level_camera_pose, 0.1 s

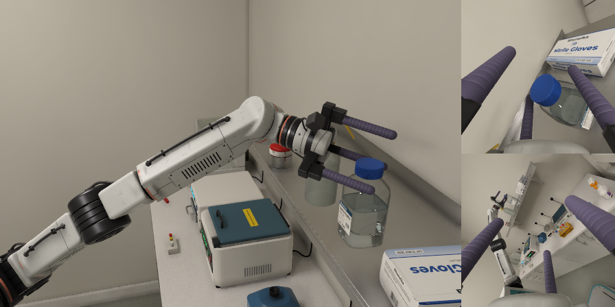R -454 567 105, 93 7 35, 32 26 -91, 116. L 260 333 655, 85 16 -50, -51 49 -71, 100. Camera 2014, -1 43 90, 100 2 0
R387642276593507535532526409116 L565583414585516450449549429100

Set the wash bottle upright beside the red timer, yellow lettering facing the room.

L560581417585516450449549429116
